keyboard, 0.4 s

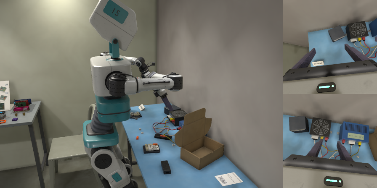R 181 622 1500, 45 88 11, 25 0 -97, 63. L 95 575 1767, 44 89 11, 23 0 -97, 128. Base. Camera 784, -1 33 94, 100 2 0

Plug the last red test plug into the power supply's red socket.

R> a5 r12 s10 z65
